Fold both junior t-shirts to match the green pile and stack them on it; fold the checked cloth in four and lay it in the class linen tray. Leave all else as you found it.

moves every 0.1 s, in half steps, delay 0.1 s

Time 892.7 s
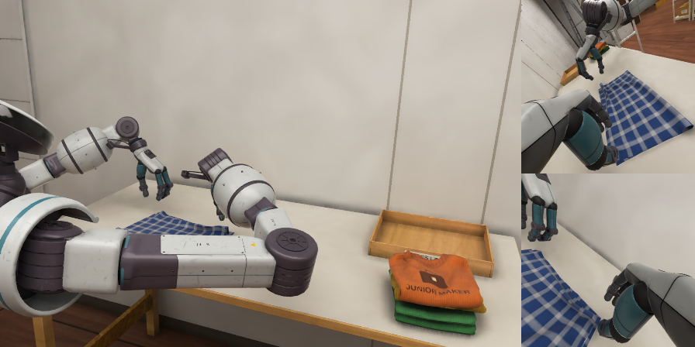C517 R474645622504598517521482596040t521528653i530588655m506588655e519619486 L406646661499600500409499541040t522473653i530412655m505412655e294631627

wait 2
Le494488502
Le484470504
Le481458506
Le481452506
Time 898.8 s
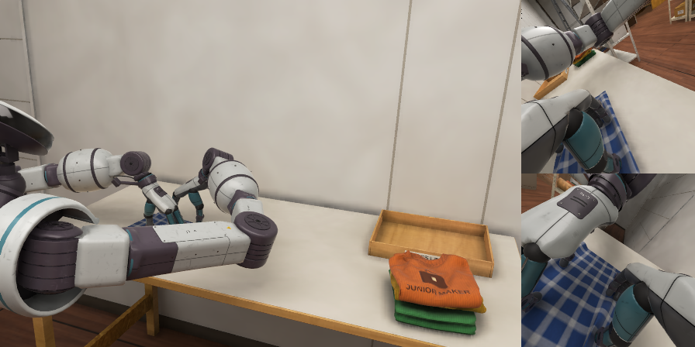C517 R440664645501600499410501544069t521513653i530603655m506603655e498629533 L424664612499600500410499543069t521487653i530397655m505397655e292628627

R500508500 L500508500
R500508500 L500506500
R500506500 L500506500
R500506500 L500508500
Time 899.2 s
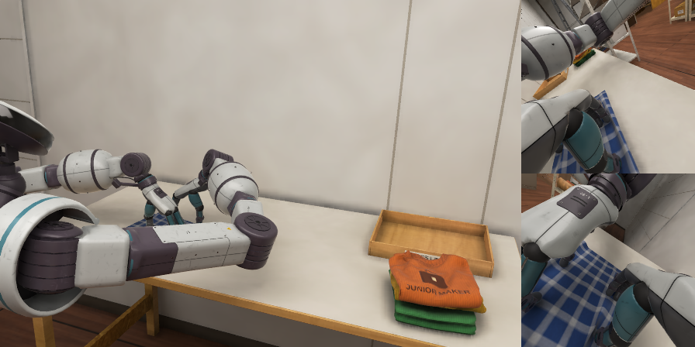C517 R440665645500600500410501544069t521513653i530603655m506603655e498629532 L424665612499600500410499543069t521487653i530397655m505397655e292628627

R500508500
Rm500501500 Lm501499500
hold
Rt501500500 Li500499500
hold
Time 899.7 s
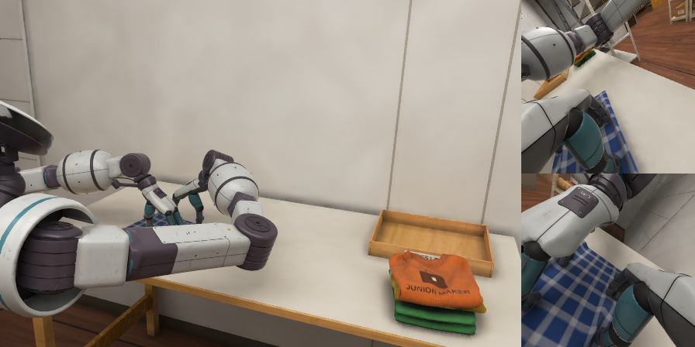C517 R440665645500600500410500544069t521513653i530603655m506603654e498630532 L424665612500600500410500543070t521487653i530397655m506397654e292629627

hold
Rt500503500i500496500m500497500 L501508502t500496500i500503500m500503500
R500508500t500505500i500495500m500495500 Lt500494500i500505500m500505500
hold
Ri500495500m500495500 Lt500495500i500505500m500505500
R503508501t500504500i500495500m500495500 Lt500496500i500505500m500505500
Ri500495500 Lt500496500i500505500
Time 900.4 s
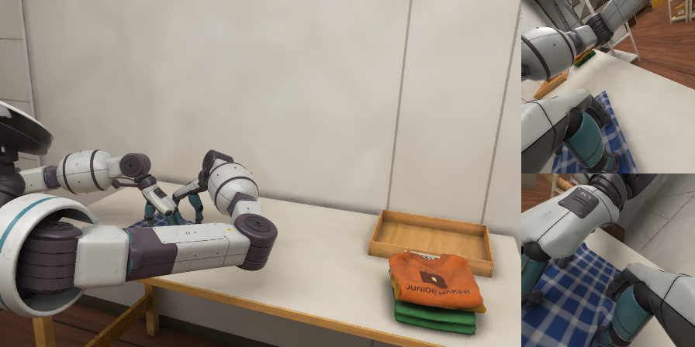C517 R440665645500600500410500544062t521516653i530600655m506598654e498630532 L425665612500600500410500543061t521483653i530400655m506401654e292629627

Rt500504500i500495500m500496500 Lt500496500i500505500m500505500
Rt500504500i500495500m500496500 Lt500496500i500505500m500505500
Rt501504500i500495500m500496500 Lt500496500i500505500
Rt501505500i500495500m500496500 Lt500496500i500505500m500505500
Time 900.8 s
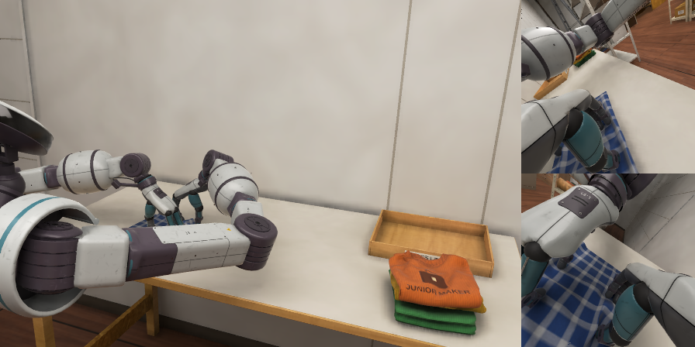C517 R440665645500600500410500544055t521519654i529596655m506593654e498630532 L424665612500600500410500543053t521479653i530404655m506407654e292629627

Ri500495500m500496500 Lt500496500i500506500m500505500
Rt500505500i500495500m500496500 Lt500496500i500506500
Rt500505500i500495500m500496500 Lt500496500i500506500m500505500
Rt500505500i500495500m500496500 Lt500495500i500506500m500505500
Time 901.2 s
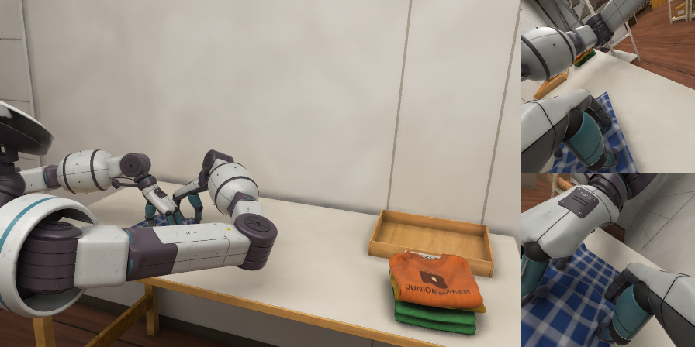C517 R440665645500600500410500544047t521522654i529591655m506588654e498630532 L424665612500600500410500543045t521476653i530409655m506412654e292629627

Rt500506500i500495500m500496501 Li500506500
Rt500506500i500495500m500496501 Lt500495500i500506500m500505500
Rt500506500i501495500m500495500 Lt500495500i500506500m500505500
Rt500506500i501494500m500494500 Lt500495500i500507500m500505500
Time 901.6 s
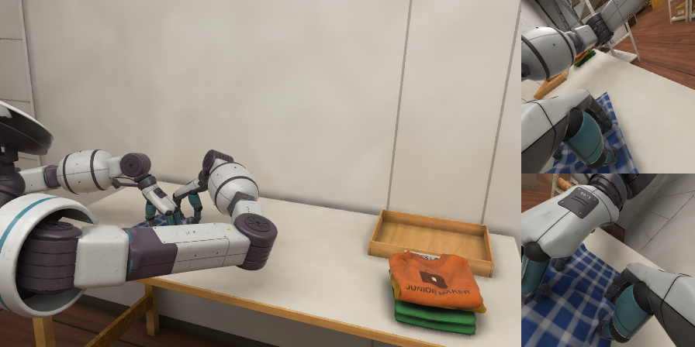C517 R440665645500600500410500544037t521527654i529587655m506584655e498630532 L424665612500600500410500543035t521472653i529415655m506417654e292629627

Rt500507500i500494500m500494500 L498508501t500494500i500507500m500505500
Rt500507500i500494500m500495500 Lt500494500i500507500m500505500
Rt500507500i500494500m500494500 Lt500494500i500507500m500505500
R501508502t501507499i500494500m500494500 Lt500494500i501508500m500505500
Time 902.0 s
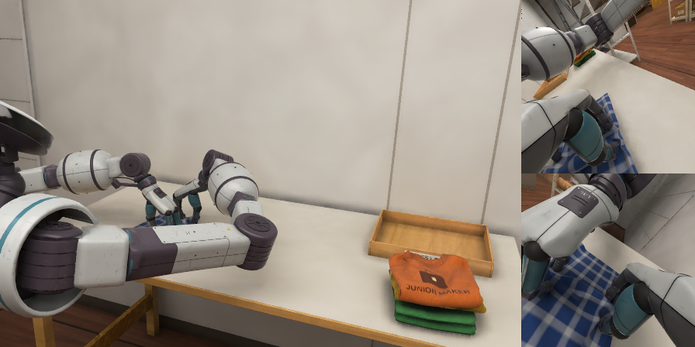C517 R440665645500600500410500544025t521533654i530580655m506577655e498630532 L424665612500600500410500543023t521466654i529421655m506423655e292629627

Rt501508499i500494500m500494500 Lt500494499i501508499m500505500
Rt500507500i500494500m500494500 Lt500493499i500509499m500505500
Rt500505500i500494500m500494500 Lt500493500i500508499m500505500
Rt500505500i500493500m500494500 L501508502t500499500i500508499m500506500
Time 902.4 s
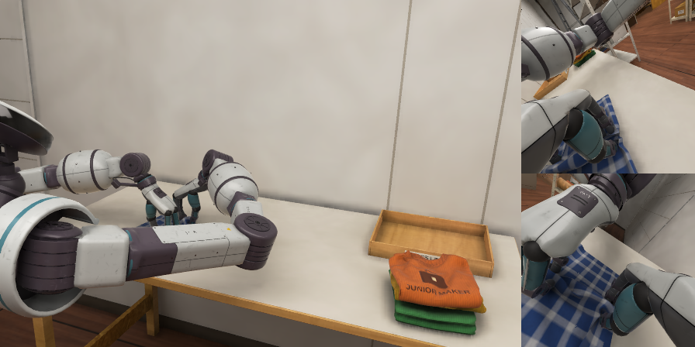C517 R440665645500600500410500544010t521541654i530574655m506570655e498630532 L424665612500600500410500543012t522462654i530429655m506429655e292629627

Rt500507499i500493499m500494499 Li500507499m500506499
Rt500508499i500492499m500493499 Li500507499m500506499
Rt500507498i500495498m500496498 Lm500506499
Rt501516495i499490496m501494497 L499508503500500500500m500505500
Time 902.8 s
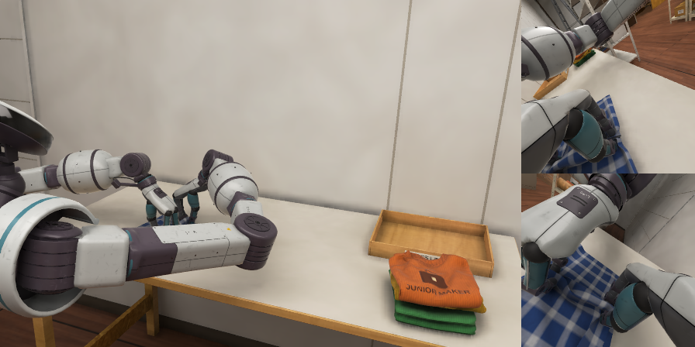C517 R440665645500600500410500544004t521543654i530568655m505566656e498630532 L424665612499600500410499543006t522461654i530436655m506434655e292628627

Rt502523492i499485494m501492496 Lt500492498i499505498m500502499
Rt502525491i499484494m501490496 Lt501483495i499509496m500504497
Lt502475493i499514494m500506496
R503510501 Lt502475492i499515493m500507496
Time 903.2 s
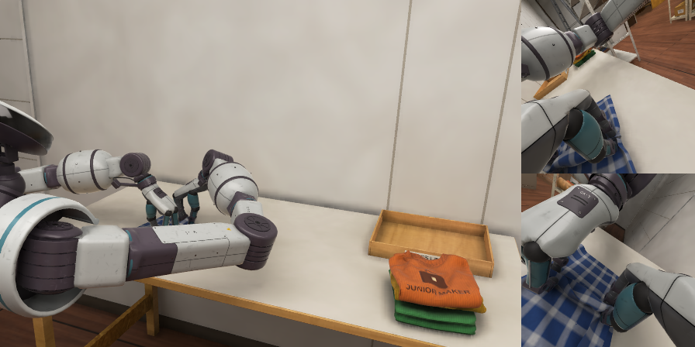C517 R440665645501600500410501544001t521544654i530566655m506565655e498630532 L424665612500600501410499543003t522461653i530438655m506436655e292628627

L500510500i499515494
R503508501 L500510500
L501508502
R503510501
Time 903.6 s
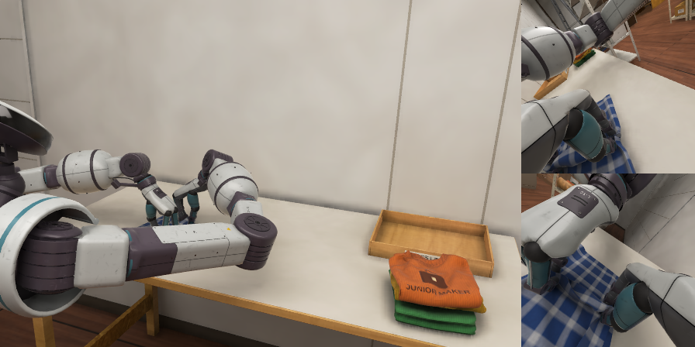C517 R440665645501600500410501544000t521544654i530566655m506564655e498630532 L424665612500600501410499543001t522459653i531438655m505437654e292628627

Li497516493
R503508501
hold
hold
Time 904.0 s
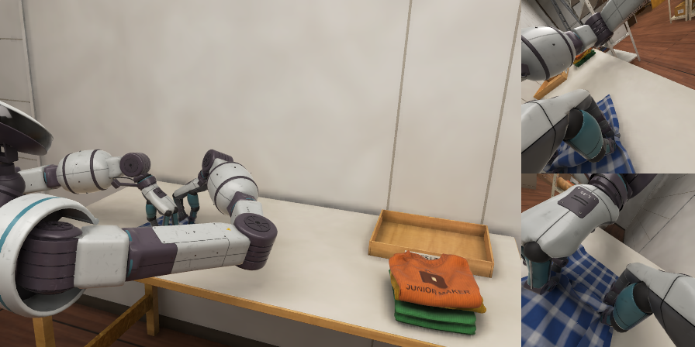C517 R440665645501600500410501544000t521544654i530566655m506564655e498630532 L424665612500600500410499543001t520459653i526437655m505437654e292628627

R503510501
hold
hold
R503508501
hold
R503510501
L501508502
hold
R503508501
hold
hold
R503510501
hold
R503508501
L501510502
hold
R503510501 L501508502
hold
hold
R503508501
hold
hold
R503510501
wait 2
R503504501 L501504502
R503498501 L501498502
R501488502 L501488502
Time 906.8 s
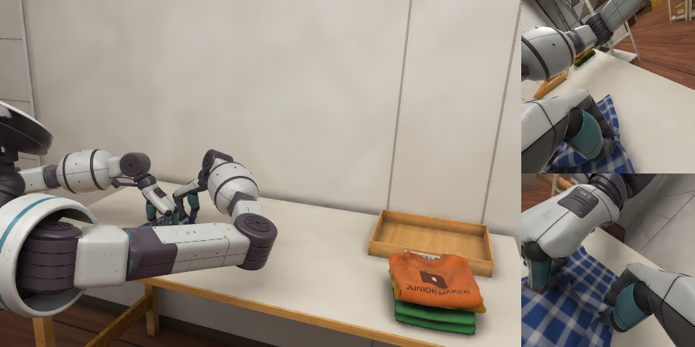C517 R440665645501600500410501544000t521544654i530566655m506564655e498630532 L424665612499600500410499543001t520459653i525437655m505437654e292628627

R500478500 L500478500
R500468500500498500500m501491495 L500470500
R500464500 L501466497
R498464501 L502462499
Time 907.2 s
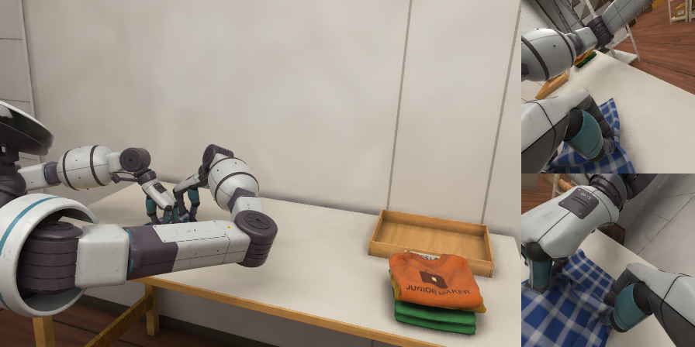C517 R440659645501600500410501543000t521544654i530565655m506564655e498628533 L424660612499600500410499543001t520459653i525437655m505437654e293627627

R500464500 L502462499
R500462500e501478504 L500464500e503478503
R500462500501498502500e500476504 L500464500e501476504
R500464500 L500462500e505480502
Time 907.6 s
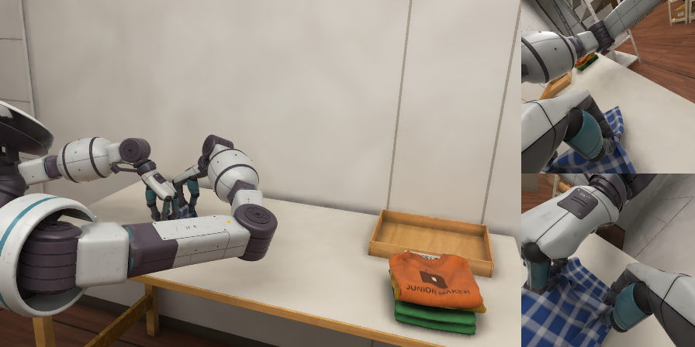C517 R440651645500600500410500543000t521544654i530565655m506564655e498624534 L425651612500600500410499543001t520459653i525437655m505437654e294623628

R498464501 L502464499e505482502
R498464501 L502464499e505482502
R500462500 L500462500e505480502
R500462500 L499462498499500498500e503482501
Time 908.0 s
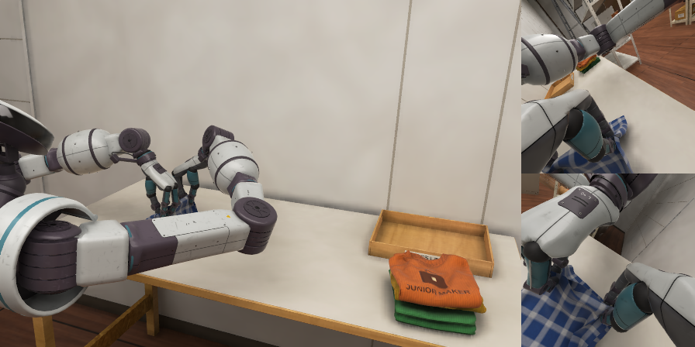C517 R440643645500600500410500543000t521544654i530565655m506564655e498620535 L425643612500600500410499543001t520459653i525437655m505437654e295618629

R498462501 L502462499e503482501
R498462501 L500462500
R498464501502500499500 L500464500
R498464501 L502464499502500499500
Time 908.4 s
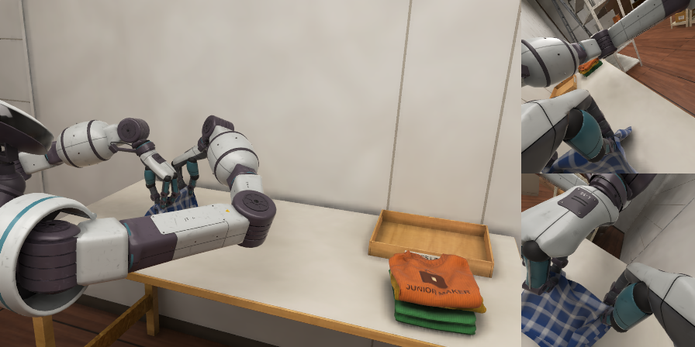C517 R439635645500600500410500543000t521544654i530565655m506564655e497616537 L425635612500600500410500543001t520459653i525437655m505437654e296614629

R500462500 L502462499
R500462500501500497500 L500462500502500499500
R500462500 L500464500
R498462501502500499500 L499462498502500499500e504474500
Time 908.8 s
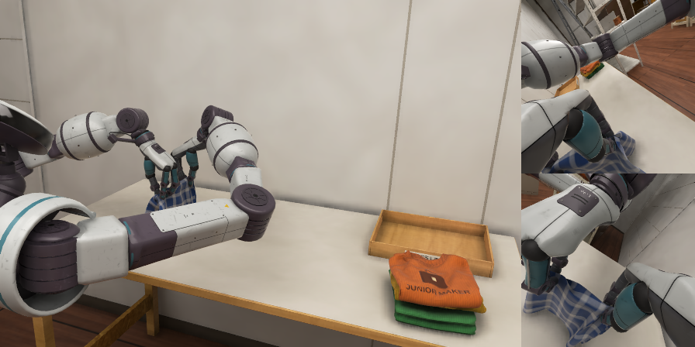C517 R439627645501600501409500543000t521544654i530565655m506564655e496612538 L425627612501600501410500543001t520459653i525437655m505437654e297610629

R500464500 L501462497e504470500
R499462498502500499500 L502462499502500499500
R500462500504500499500e500474500 L500462500504500499500
R500462500 L500462500
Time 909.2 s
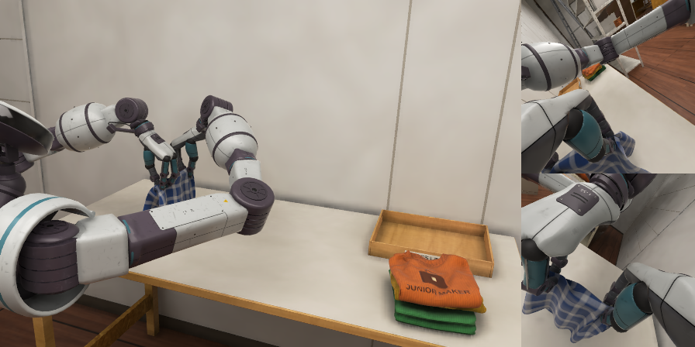C517 R439618645501600503410500543000t521544654i530565655m506564655e496608539 L425618612502600503410500543001t520459653i525437655m505437654e298605629

R500462500504500499500 L500464500504500499500
R500464500504500499500 L500464500504500499500
R500466500503500497500 L500464500504500499500
R500470500 L500470500
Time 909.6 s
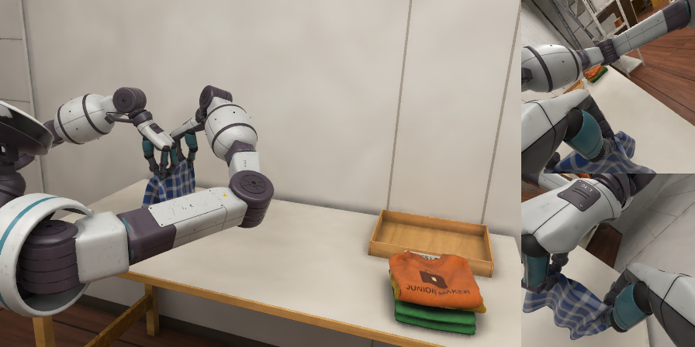C517 R439610645502600505409500543000t521544654i530565655m506564655e495603539 L425610612503600505410500543001t520459653i525437655m505437654e299601629

R498474501504500499500 L498474501504500499500
R500482500 L500480500
R500486500 L500486500
L500494500
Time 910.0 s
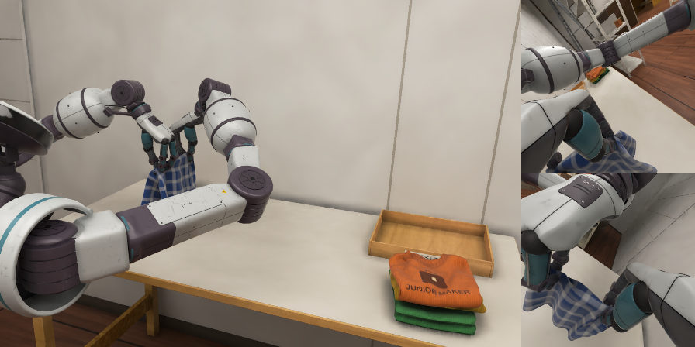C517 R439605646503600507410500543000t521544654i530565655m506564655e495600540 L425605612504600507410500543001t520459653i525437655m505437654e300598629

R500498500
hold
hold
hold
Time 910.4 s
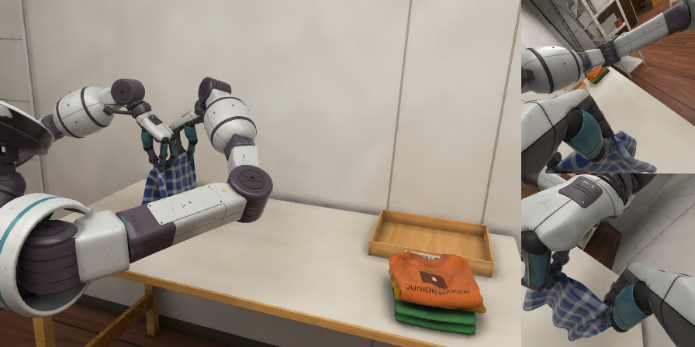C517 R439605646503600507409500543000t521544654i530565655m506564655e494600540 L425605612504600507410500543001t520459653i525437655m505437654e300597629

hold
hold
hold
hold
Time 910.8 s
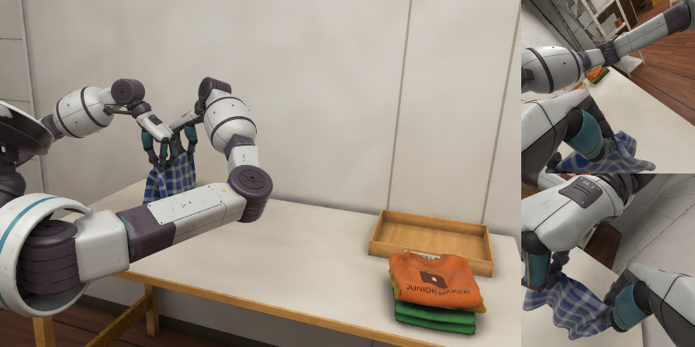C517 R439605646503600507409500543000t521544654i530565655m506564655e494600540 L425605612504600507410500543001t520459653i525437655m505437654e300597629

hold
hold
hold
hold
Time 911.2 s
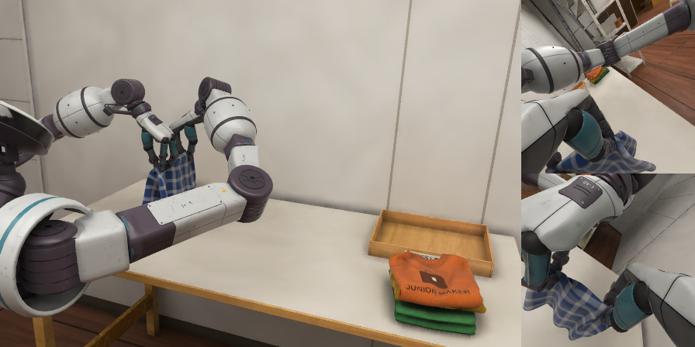C517 R439605646503600507409500543000t521544654i530565655m506564655e494600540 L425605612504600507410500543001t520459653i525437655m505437654e300597629

hold
hold
hold
hold
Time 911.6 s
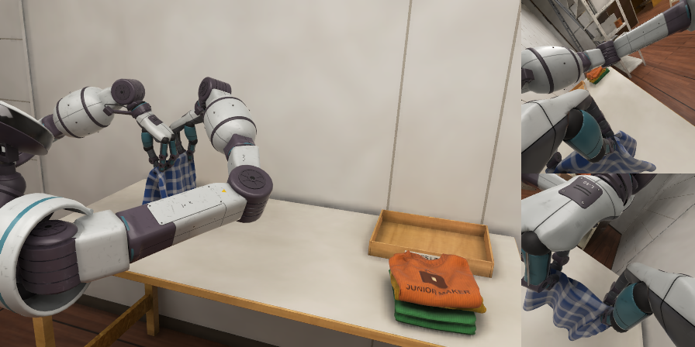C517 R439605646503600507409500543000t521544654i530565655m506564655e494600540 L425605612504600507410500543001t520459653i525437655m505437654e300597629

hold
hold
hold
hold
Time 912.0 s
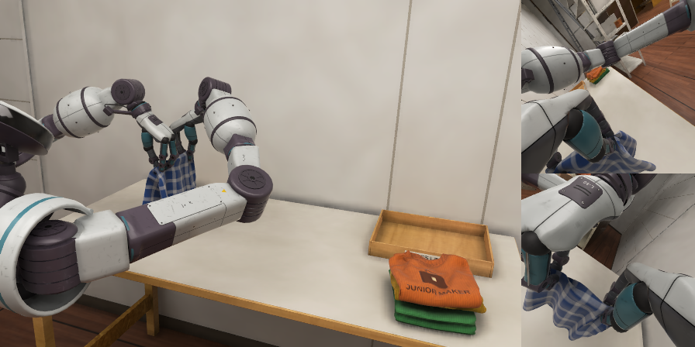C517 R439605646503600507409500543000t521544654i530565655m506564655e494600540 L425605612504600507410500543001t520459653i525437655m505437654e300597629

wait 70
R505496513502500499500 L507496512502498499500
R509492529506498498500 L512492525506498498500e502492499
R513490538507498495500 L516490535507498497500e508488499
R515490542507498495500 L518490540507496495500e508488499
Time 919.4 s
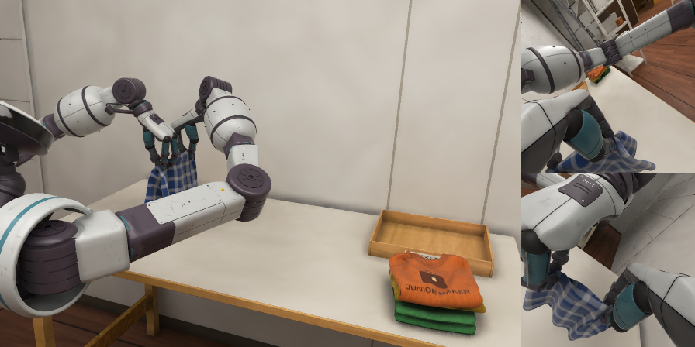C517 R440604649504600509409500542000t521544654i530565655m506564655e493599541 L427604615504599509410500543001t520459653i525437655m505437654e301597629

R516488545507498497500 L519488542507496495500
R518490545507498497500e479482522 L519488542507496495500
R516488545507496495500 L521488541507496497500
R515488543509496494500 L520488539507496497500
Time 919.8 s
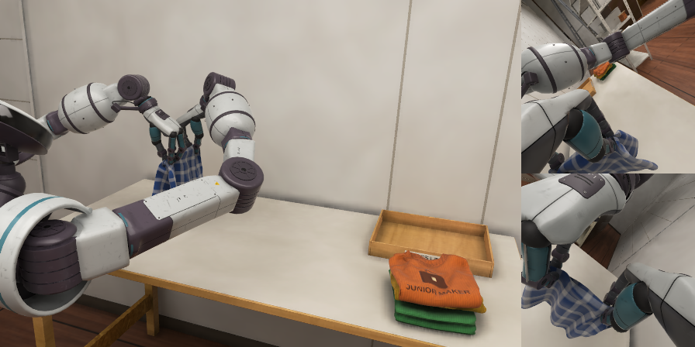C517 R444602658506599514409500540000t521544654i530565655m506564655e488596547 L431601624507599514408501540001t519459653i525437655m505437654e304595629

R513490538 L516490535507498497500
R513492532506500498500 L512492530507498495500
R507496519506500498500 L509494516
R502498506 L502498506
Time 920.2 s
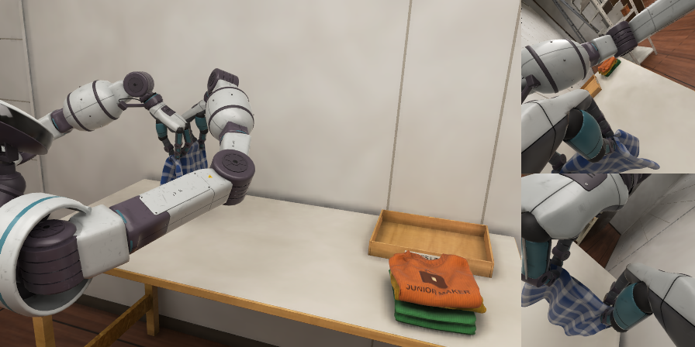C517 R447599667508598518408500539000t521544654i530565655m506564655e482593552 L435599632509598519408501538001t519459653i526437655m505437654e307594629

hold
hold
hold
hold
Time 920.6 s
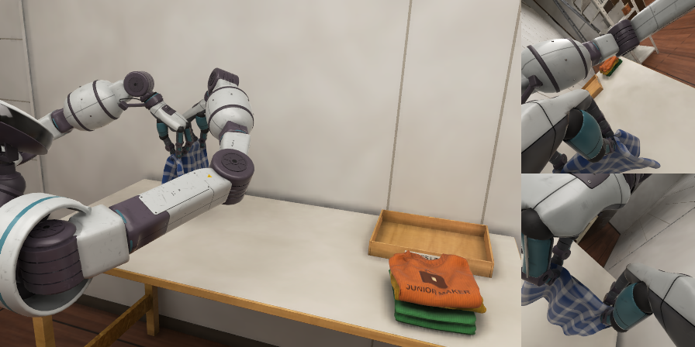C517 R447599668509598520408500539000t521544654i530565655m506564655e482593552 L435599633509598519408501538001t519459653i526437655m505437654e307594629

hold
hold
hold
B501498500
B501496500
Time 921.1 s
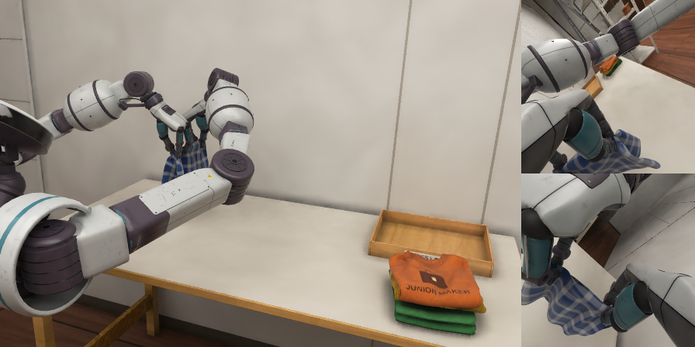C517 R447599668509598520408500539000t521544654i530565655m506564655e482593552 L435599633509598519408501538001t519459653i526437655m505437654e307594629

B501493500
B502491500
B502490500
L502500499 B503489500
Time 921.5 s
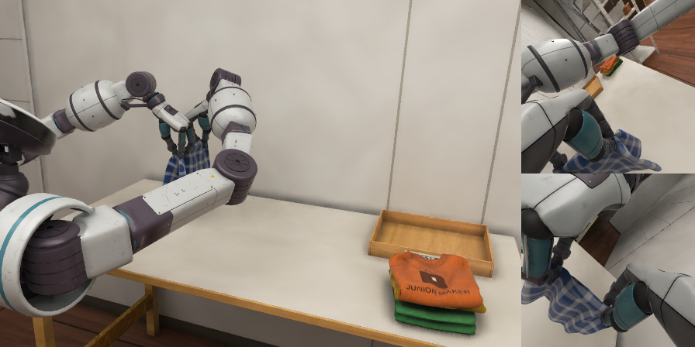C517 R450599667509598519408500539000t521544654i530565655m506564655e485593551 L437599632509598519408501538001t519459653i526437655m505437654e309594628

B503486500
B503484500
B504483499
B504481499
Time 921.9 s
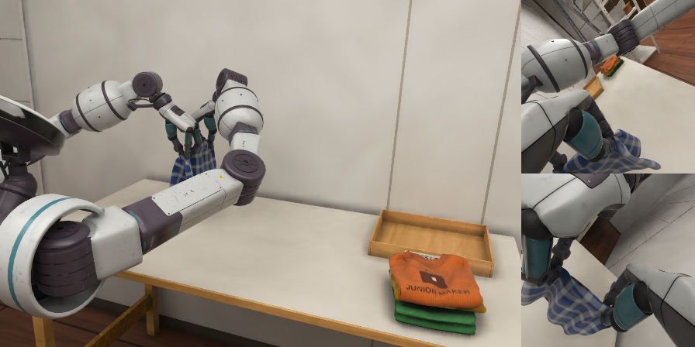C517 R455599666509598519408501539000t521544654i530565655m506564655e491593550 L443599631509598519408501538001t519459653i526437655m505437654e315594627

B505479500
B505477500
B505476500
B505474500
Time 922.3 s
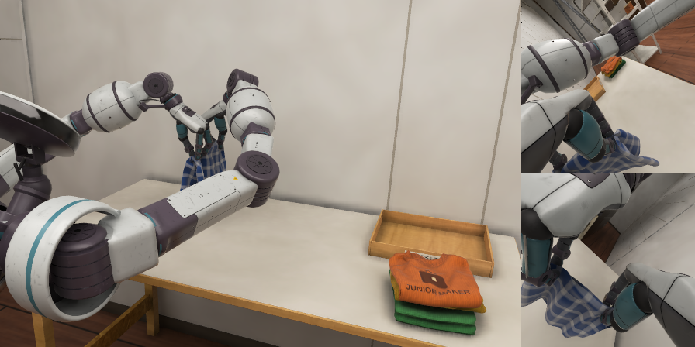C517 R465599664509598519408500539000t521544654i530565655m506564655e500593548 L453599629509598519408501538001t519459653i526437655m505437654e325594625

B506473500
B506471499
B507470499
B507469500
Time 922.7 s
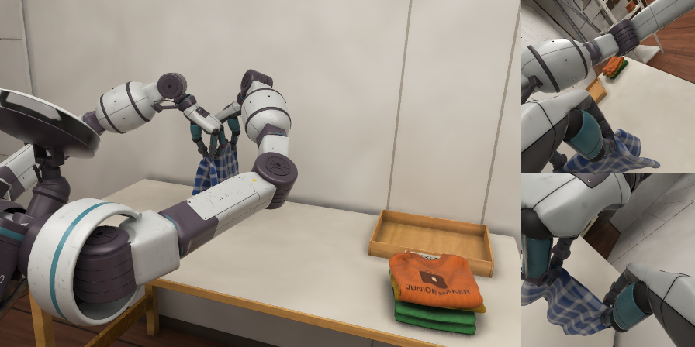C517 R477599661509598519408500539000t521544654i530565655m506564655e512593545 L464599626509598519408501538001t519459653i526437655m505437654e336594622

B507468500
B507466499
B508465499
B508464500
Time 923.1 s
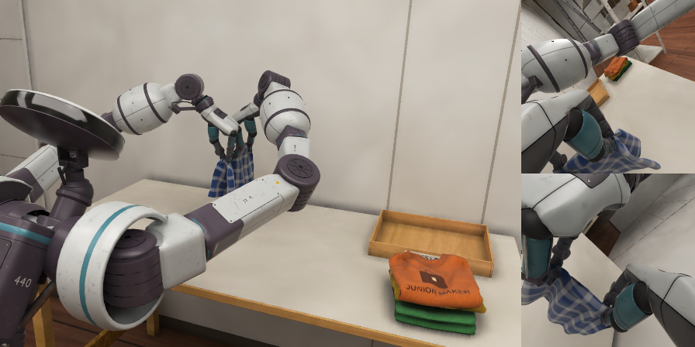C517 R491599658509598519408500539000t521544654i530565655m506564655e526593541 L479599623509598519408501539001t519459653i526437655m505437654e351594619

B508463500
B508463499
B508462499
B508461500
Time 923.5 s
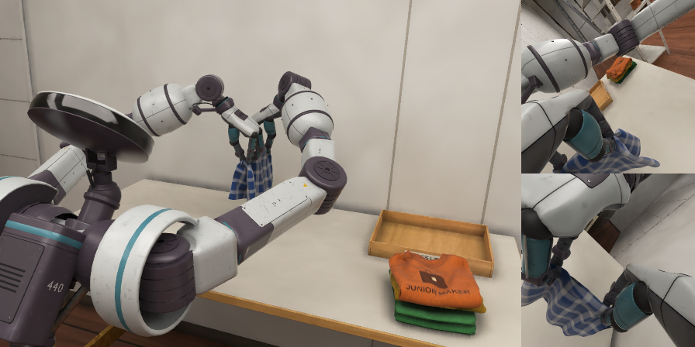C517 R508599654509598519408500539000t521544654i530565655m506564655e542593538 L495599619509598519408501539001t519459653i526437655m505437654e367594615

B509460500
B509460499
B509460499
B509460500
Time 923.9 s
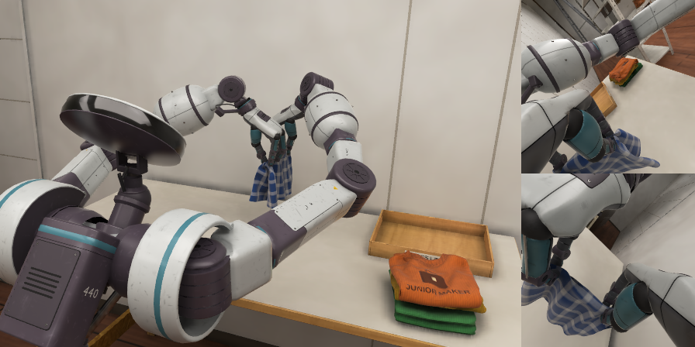C517 R525599650509598519408500539000t521544654i530565655m506564655e560593533 L513599615509598519408501539001t519459653i526437655m505437654e385594611

B509459500
B509459499
B509459499
B508460499
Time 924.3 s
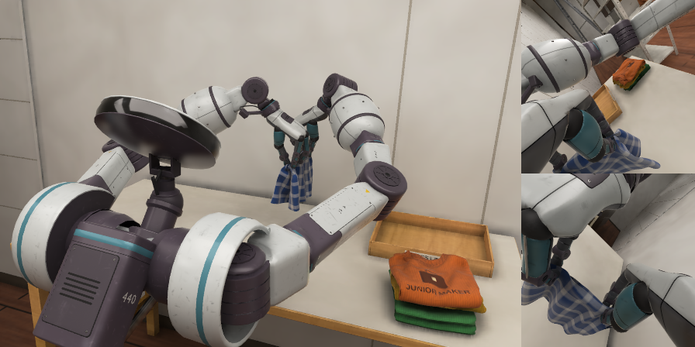C517 R543599645509598519408500539000t521544654i530565655m506564655e577593529 L531599611509598519408501539001t519459653i526437655m505437654e403594607

B508460500
B509460500
B509460500
B509461499
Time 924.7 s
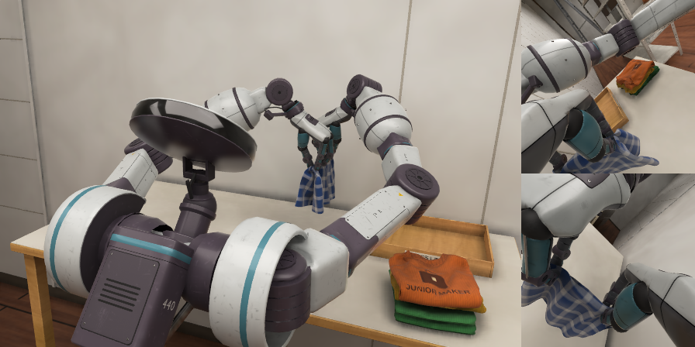C517 R561599641509598519408500540000t521544654i530565655m506564655e595593525 L548599606509598519408501539001t519459653i526437655m505437654e420594603

B508461499
B508462499
B508463500
B508464500
